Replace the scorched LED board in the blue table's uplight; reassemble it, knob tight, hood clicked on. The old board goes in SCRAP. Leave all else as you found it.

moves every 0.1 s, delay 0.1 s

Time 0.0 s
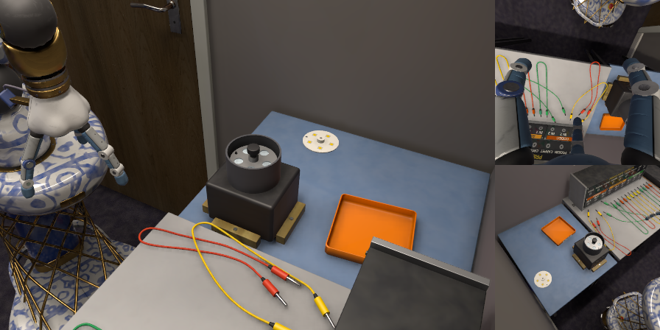C541 R429619388501600500575500566142t500418647i571541647m429541647e374539446

hold
B502503500
B507512500
R501500500 B514524500
B521535500
B526544500
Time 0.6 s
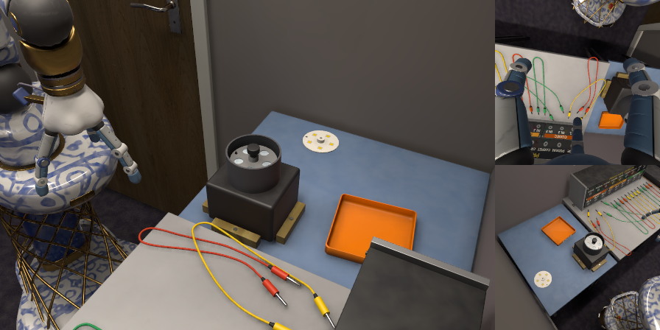C541 R439619390501600500575500566142t500418647i571541647m429541647e384539447

B529550500
B532554499
B532554499
B531552500
B527546500
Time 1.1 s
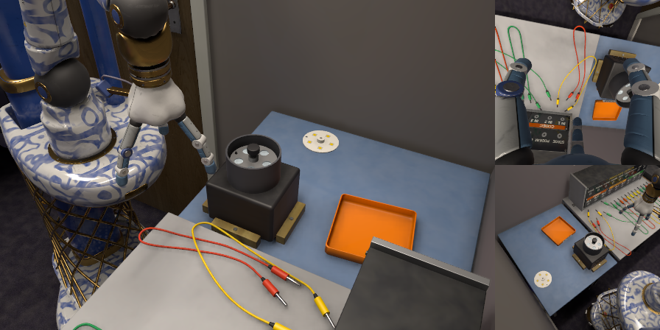C541 R471619396500600500575500566142t500418647i571541647m429541647e415539453

B522538500
B516527500
B509516500
hold
hold
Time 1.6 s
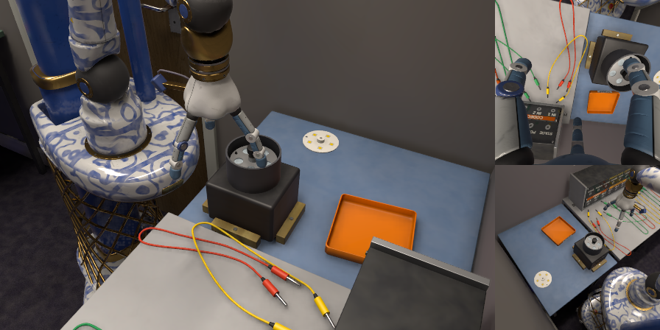C541 R485619399500600500575500566142t500418647i571541647m429541647e430539456

hold
hold
hold
hold
R504500507500509500500t500502500i498499500m502499500
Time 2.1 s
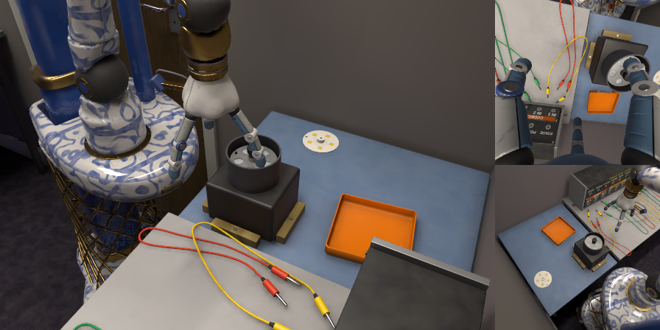C541 R485619399501600500575500566142t500418647i571541647m429541647e430539456

R509502516500517500500t500504501i495497502m505497502
R514504527500521500500t500514504i481489505m519489505
R519506536500522500500t500503501i497498501m503498501
R522510541500521500500t500511502i486492503m514492503
R522514541500521500500t500494497i509505496m491505496
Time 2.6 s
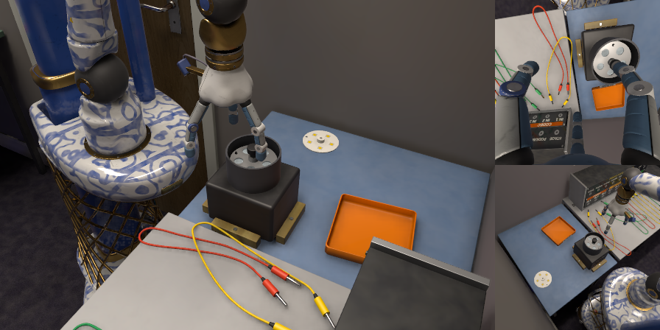C541 R493622414500600499594500535125t500427649i560535650m440535650e429538459

R520518538500521500500
R518521534501522500500
R513520525501522499500
R508516515500520499500t500499500
R503509507500512500500
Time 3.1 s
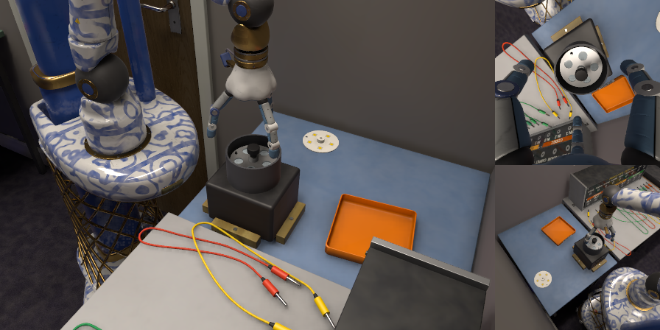C541 R501632429500600499600500497140t500421646i568539646m432539646e432539460

R502503503501504500500
hold
hold
R499506499500504499500t500504500i497498500m503498500
R499514498500509499500t500506501i493496502m507496502
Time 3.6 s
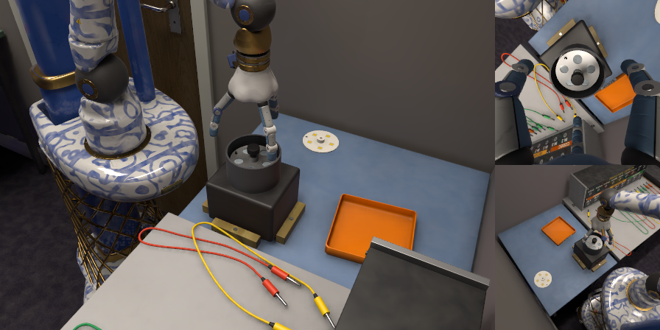C541 R501634430501600500600499491139t500422647i567539646m433539646e433539460

R499521499500510500500t500517503i478488504m522488504
R500524500500508500500t500501501i497499501m503499501
R500525500t500510502i486492502m514492502
R500523500500502499500t500493498i510506497m490506497
R499519500i509505497m490505497
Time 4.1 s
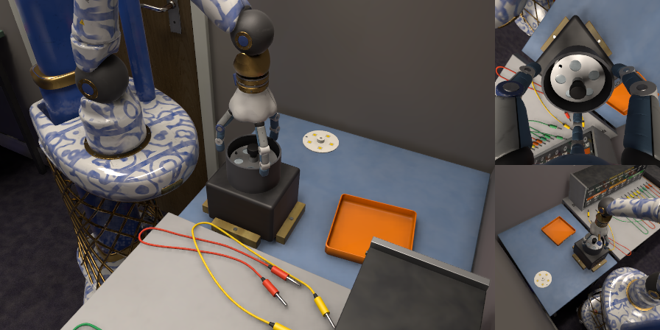C541 R502646429501600500598499479115t500433649i556532649m444532649e438540458

R499513500i511506496m488506496
Ri505503498m495503498
Ri501500500m499500500
Rm501499501
R500500500i499499501
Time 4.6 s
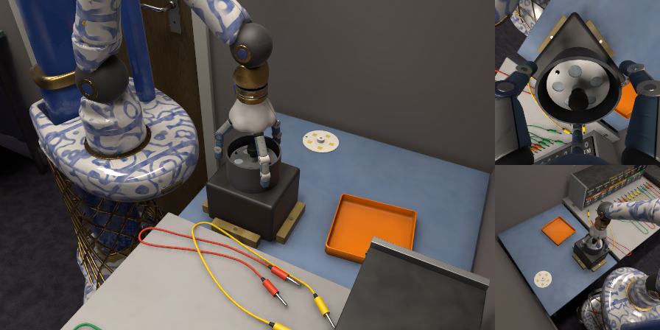C541 R501649429501600500598499479133t500426647i565537646m435537647e439541457

Rt500504499i497498500m503498500
Rt500505500i495498500m504498500
Ri496498500m504498500
Rt500502500i495498500m504498500
Ri496497500m504498500
Rt500502500i496497500m504498500
Rt500503500i496497500m504498500
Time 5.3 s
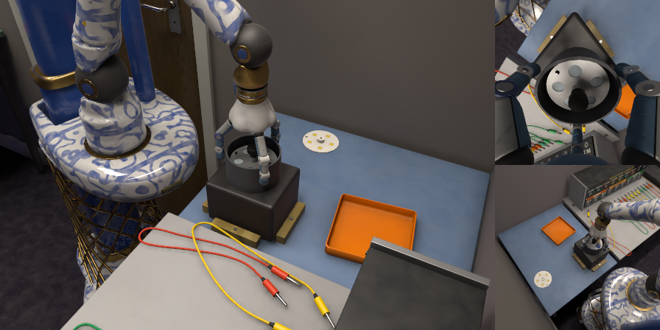C541 R501649429501600500598499479118t500432647i557533646m442533647e439541457

Rt500503500i495498500m504498500
Rt500503500i499500500m504498500
Rt500503500m501500500
Rt500504500m500501500
hold
Rt500504501i491495501m509495501
Rt500516501i476486500m524485500
Rt500527499i462478496m537478495
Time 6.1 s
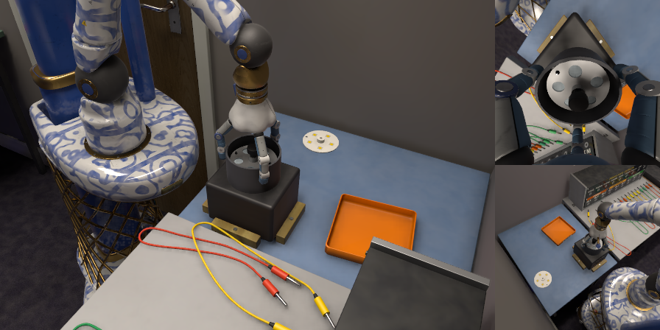C541 R501649429501600500598499479112t500437647i556532646m445532647e439541457

Rt500531497i459477493m540477493
hold
Rm539477493
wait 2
R500496500
R500493499
R500490499
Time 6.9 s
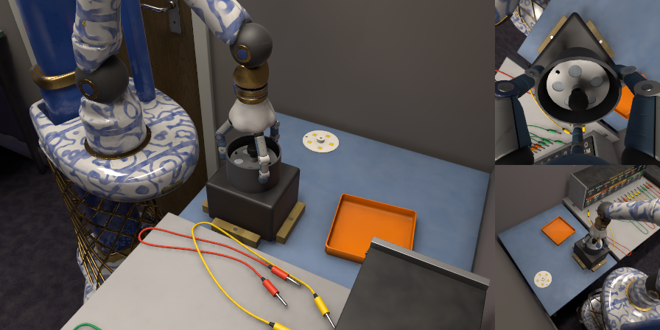C541 R501648429501600500598499479109t500438647i555532647m446531647e439540457

R500491500
R500494500
hold
hold
hold
R500490500
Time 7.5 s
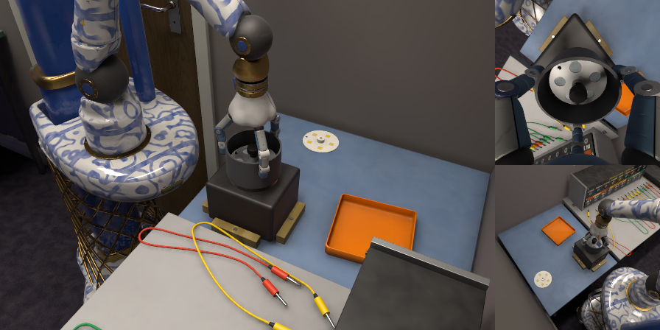C541 R501646429501600500598499479109t500438647i555532647m446531647e438540458

R500480500
R500470501500501500500
R503465502500503501500
R515463506500509501500
R529467511500515500500
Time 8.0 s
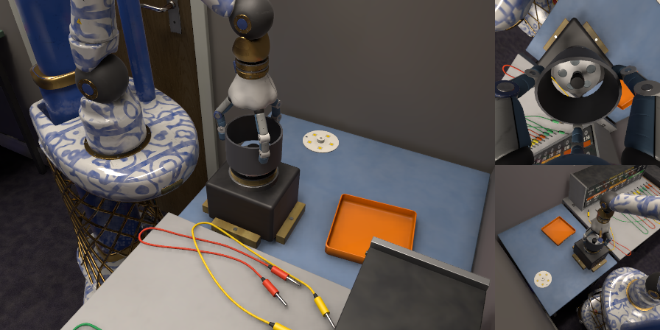C541 R502632430501600500597499476109t500438647i555532647m446531647e433539460

R542479516500518500500
R548491519500519500500
R550498521500519500500
R551500522500519499500
R551501521500518499500
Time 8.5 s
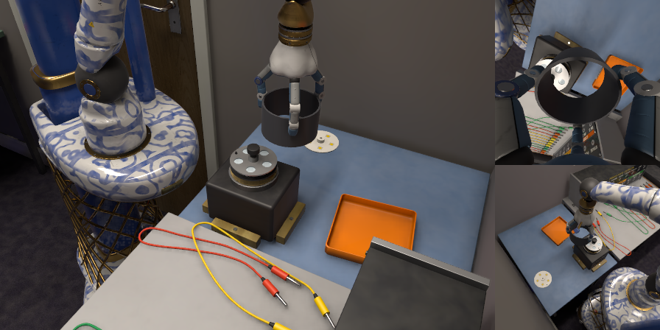C541 R525624440500600500584500445109t500438647i555532647m446531647e451544458

R551501520500518499500
R552502521500519499500
R551503520500518499500
R549508520500518499500
R548514519500518498500
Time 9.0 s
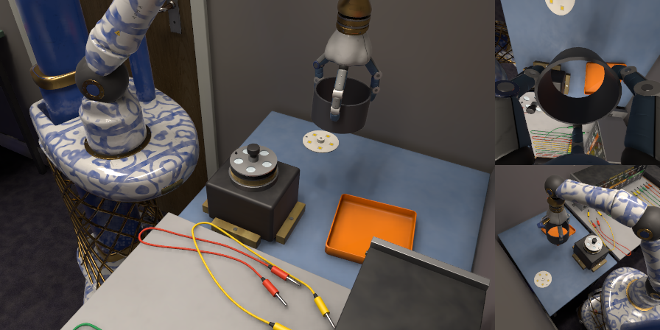C541 R552625451500600500560500420109t500438647i555532647m446531647e474559460

R546522518500519498500
R542530516500519499500
R534540513500518499500
R526547510499518499500
R516550505499518499500
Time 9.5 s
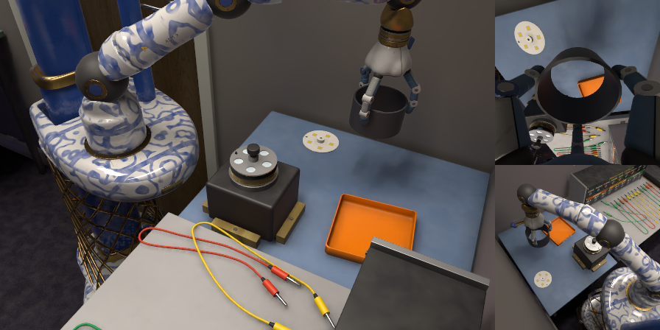C541 R573641460500600500530500404109t500438647i555532647m446531647e493582464

R509553503500518499500
R504555501500519498500
R501553499500518499500
R499546498500512499500
R499537499500506499500
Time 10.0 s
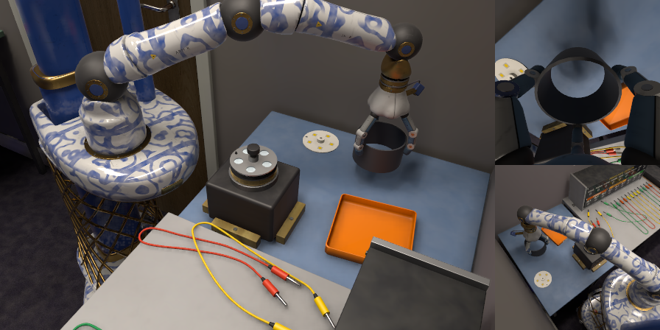C541 R577669461500600500497500400109t500438647i555532647m446531647e497591466

R499523500500502499500
R500514500
R500506499
hold
hold
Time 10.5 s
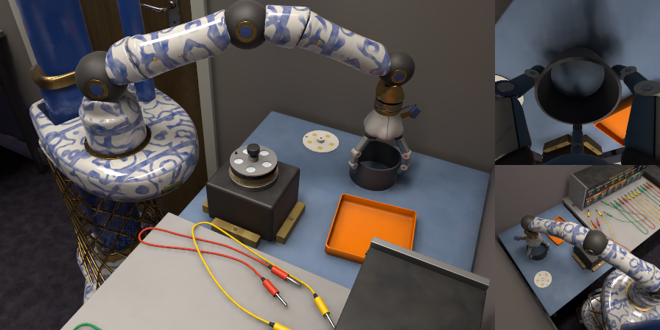C541 R577678461501600500494500400109t500438647i555532647m446531647e498593466

hold
Rt500521499i467481498m537479495
Rt500513502i477487501m523487501
Rt500501503i496498504m504498504
Rt500485501i510506502m489506502
Rt500483499i515509499m484509499
hold
Rt500493498
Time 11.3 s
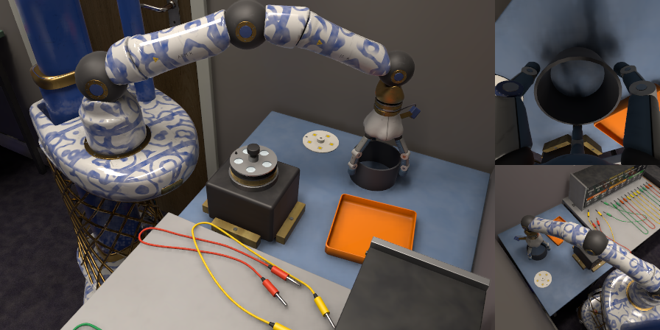C541 R577678461501600500494500400137t500423648i566538648m434538648e498594466

Ri503502499m497502499
Rt500498499
Rt500499500
R500490500t500510500i495497500m505497500
R500472500t500514501i490494500m510495500
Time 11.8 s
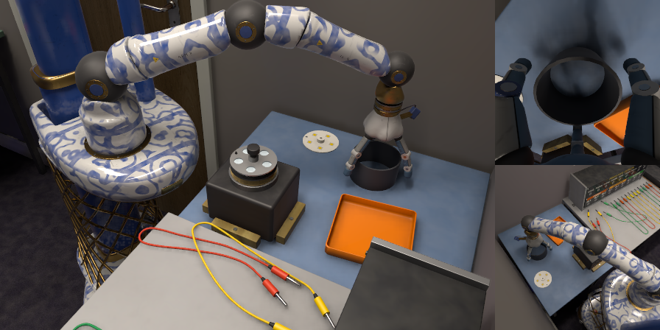C541 R577678461501600500494500400142t500418646i571541647m429541647e498593466

R499459500500504500500t500512500i490494500m510495500
R499454500500509500500t500508499i491495499m509495499
R498453499500515500500t500505499i491495499m509495499
R494451497500521500500t500504500i490495500m509494500
R487449495500525500500t500505500i490494500m510494500
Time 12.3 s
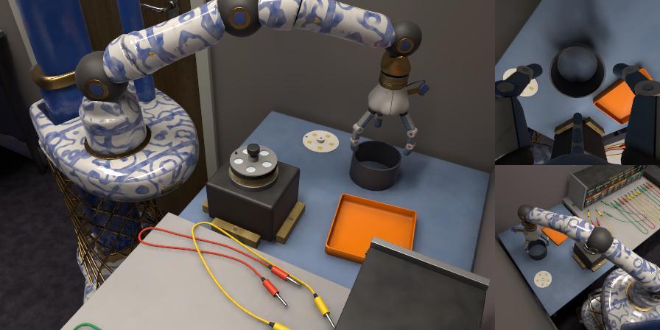C541 R576656460501600500478500403112t500435646i555532646m445532647e494584466

R479452492500526501500t500506500i489494500m511494500
R470458488500526501500t500508500i490494500m510494500
R462467484500525500500t500508500i490494498m510494499
R456478482500525500500t500508500i490494494m510494495
R452489481500525501500t500508500i490494491m510494491e462463505
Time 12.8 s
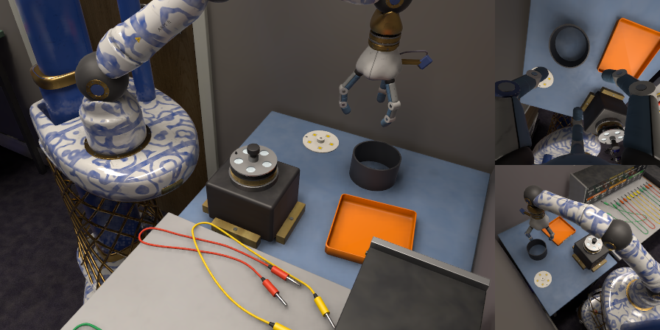C541 R561634454502600499436501423082t500445646i540523646m460523646e478562467

R451496480500525501500t500508500i489493488m511494487
R449498480500526501500t500511496i489494491m510494490
R449499479500526501500t500512492i495497495m508495495
R450500479500525501500t500512489i497498498m504498498
R450500479500525501500t500512490i498499500m503498500
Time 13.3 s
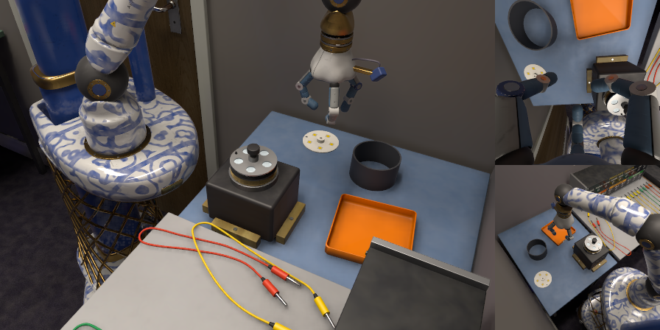C541 R535632444501600500408501461049t500461641i525515633m475514633e458547467

R450500479500525501500t500510494i498499500
R450501480500525501500t500504501i497498499m504498499
R449501480500525501500t500502501i489494494m511494494
R455505481499523501500t500496500i499500500m500501500
R465513485499520501500t500500497m497502501
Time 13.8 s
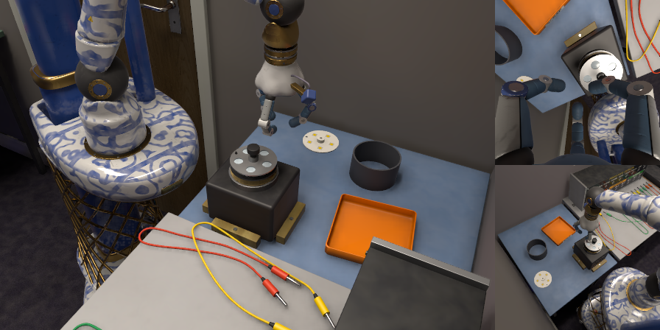C541 R509633433501600500400501506031t500472635i519511630m482510630e438540464

R478514491500514501500t500502498i505503503
R491507496
hold
R500500500
hold
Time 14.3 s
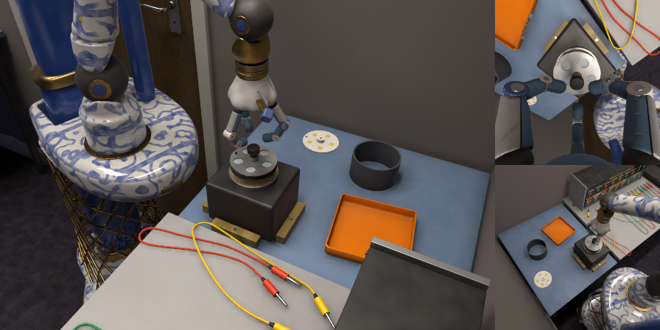C541 R501637429501600500403501523037t500473633i523513632m477514632e436539463

R500503500500503500500
R501510500500506500500
R501516500500507500500
R500519500
R500518501500502500500
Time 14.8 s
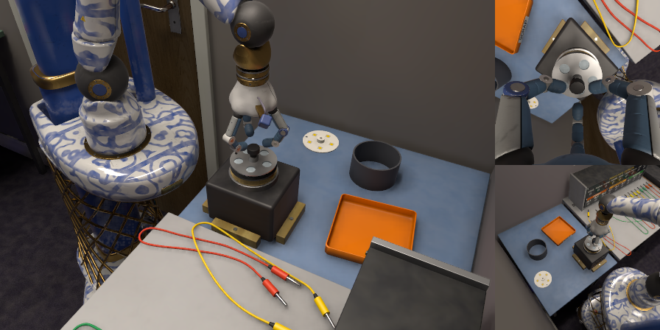C541 R502642429501600500405501530037t500473633i523513632m477514632e439540463

R500514500
R500508500
hold
hold
hold
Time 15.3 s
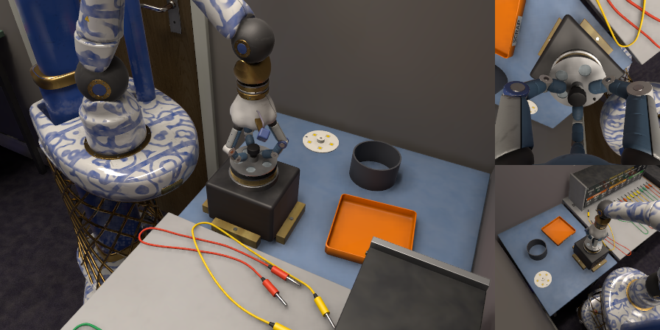C541 R501647430501600500405501531037t500473633i523513632m477514632e442541463

Rt500507499i496497500m504498500
Rt500507499
R500500500500499500500t500506500i496497500m504497500
Ri496498500m504497500
Rt500497500i496498500m504497500
R500500500500497500500t500497500i496498500m504498500
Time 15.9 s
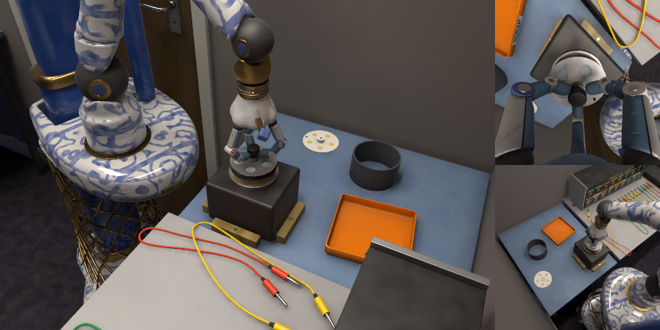C541 R502647430501600500405501530025t500480633i518510633m482510632e442541463

R500500500500478500500t500500499i498499499m501499499
R501500500500458500500t500506498i494496496m506497496
R501500500500448500500t500509496i489493492m510495493
R500499499500446500500t500509495i488492491m512494492
R500499500500445500500t500507496
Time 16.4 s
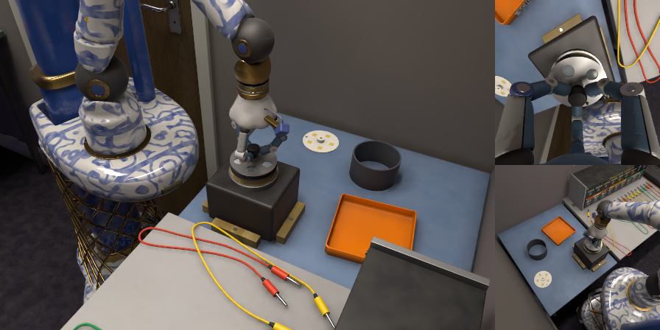C541 R502647430501600500404500470022t500481631i516510632m484508632e441541462

R500499500500445500500
R500499500500446500500
R500499500500445500500m512496493
R500499500500445500500
R500499500500444500500
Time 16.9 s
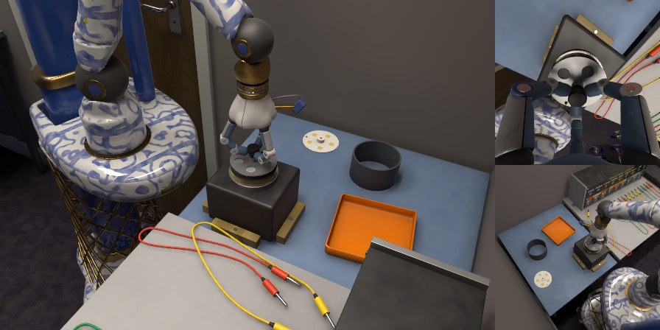C541 R501647430501600499474500404021t500481631i515510632m484508631e440540461

R500499500500445501500
R500499500500445501500
R500499500500446500500
R500499500500445500500
R500499500500445500500
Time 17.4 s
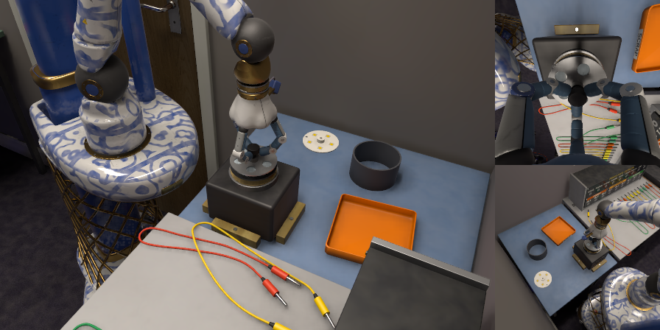C541 R502647430501600499567499426021t500481631i515510632m484508631e439540459

R500499500500445501500
R500499500500445500500
R500499500500445500500
R500499500500445500500e501500501
R500499500500444501500
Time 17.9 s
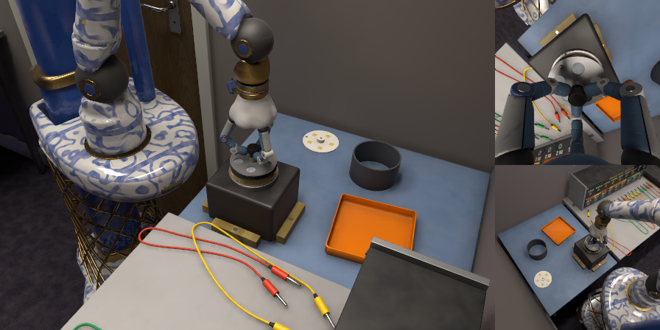C541 R502647430501600500599499517021t500481631i516510632m484508631e439540458

R500499500500445500500
R500499500500446500500
R500499500500445500500
R500499500500445500500
R500498500500445500500
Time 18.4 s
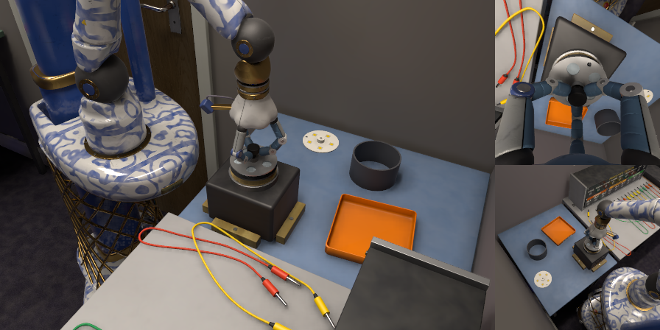C541 R502647430501600500538500592021t500481631i516510632m484508631e439540458

R500498500500445500500
R500498500500445500500
R500498500500446500500
R500498500500445500500
R500497500500449500500
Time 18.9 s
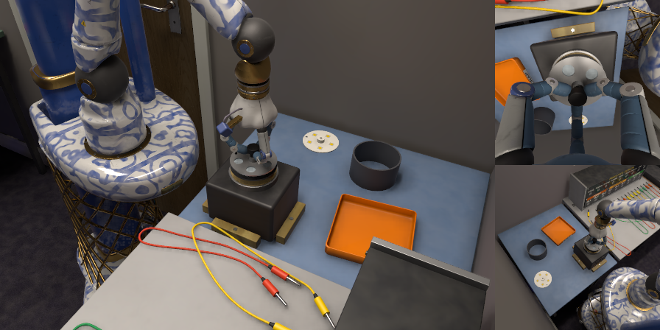C541 R502647430500600500442500582021t500481631i516510632m484508632e438540456

R500497500500468499500
R500498499500487499500
hold
hold
Rt500505497i491495495m509497495
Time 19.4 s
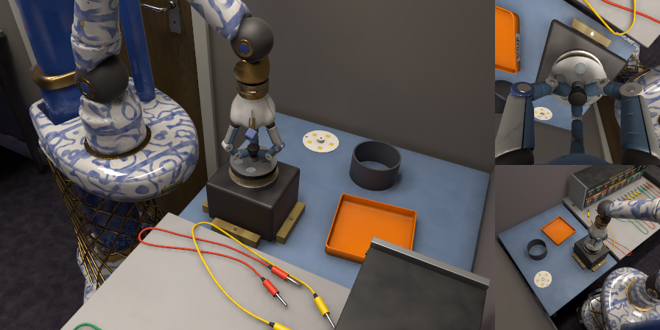C541 R502647430501600500415501553021t500481631i516510632m484508632e438540456

R500499500500501500500t500502499i497498498m503499498
Rt500499500i501500500m499500500
R500500500t500498500m499500500
Rt500498500i501500500m499501500
R500500500500504501500t500498499i502501499m498501499
R500500500500523501500t500497499i503502499m497502499
R500500500500542500500t500497500
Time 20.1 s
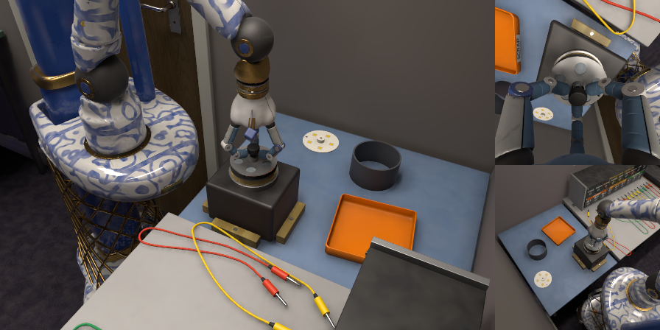C541 R502647430500600500419501558027t500478631i518512633m481510632e438540456

R499500500500553500500i502501500m498501500
R499500500500555500500t500499501m499501501
R500500500500555500500i501499501m499501501
R500500500500555500500
R500500500500554500500
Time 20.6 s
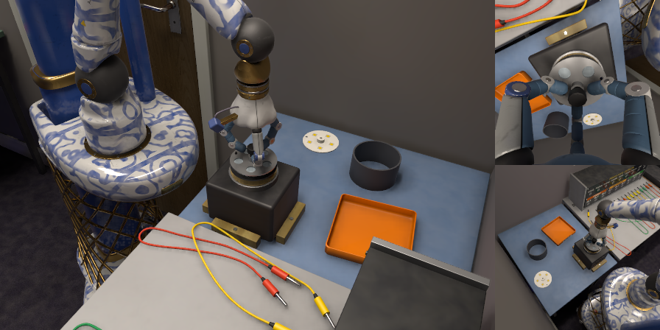C541 R502647430501600500502500600033t500476632i521513633m479511632e438540457

R500500500500555500500
R500499500500555500500m500501500
R500499500500555500500e502500505
R500500500500555500500
R500500500500556500500
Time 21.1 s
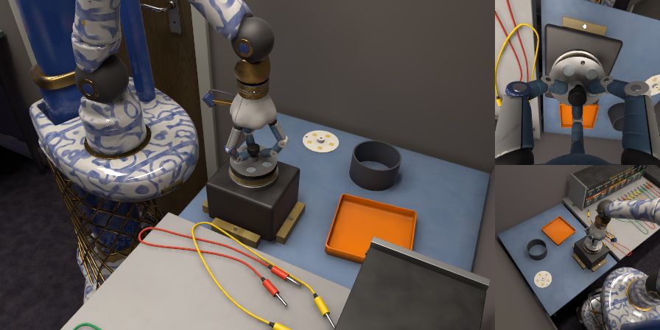C541 R502647430501600500585500552033t500476632i521512633m479512632e439540459

R500500499500555500500
R500500500500554500500
R500500500500555500500
R500499500500555500500
R500499500500555500500
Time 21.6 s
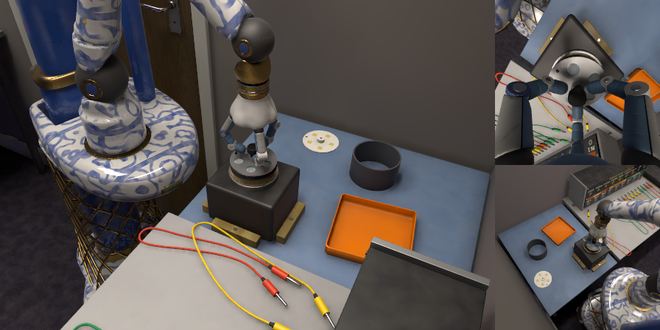C541 R502647430500600500589500455033t500476632i521512633m479513632e440540459

R500500500500555500500
R500500500500555500500
R500500500500555500500
R500500500499555500500
R500500500499555500500
